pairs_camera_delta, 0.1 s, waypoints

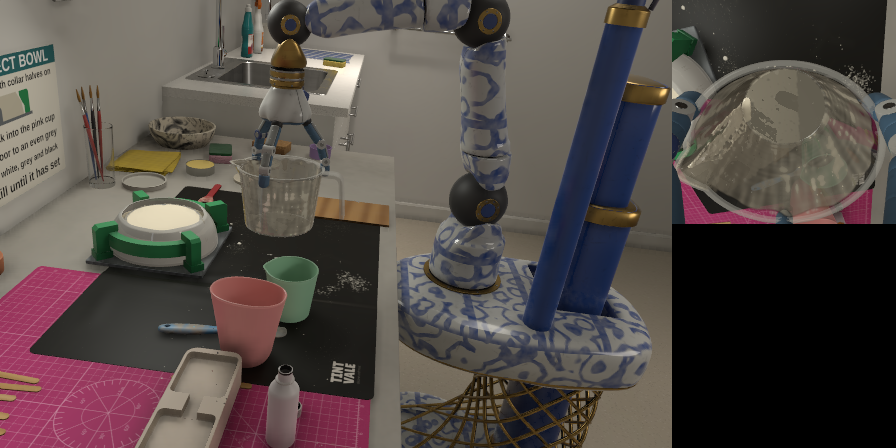R -97 -100 1035, -8 92 38, 69 33 -64, 142, tips 0 -78 147, 67 40 147, -76 44 142. Base. Camera 549, 10 -91 -41

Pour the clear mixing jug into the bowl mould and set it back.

position x=+31 y=+26 z=+18 rotation rx=+2.1 ry=-8.3 rz=-2.9 grip=-10 thumb thumb_x=-4 thumb_y=+35 thumb_z=+4 index index_x=-39 index_y=-25 index_z=+4 middle middle_x=+39 middle_y=-24 middle_z=+8 | base forward=+0 left=+0 turn_left=+0.0
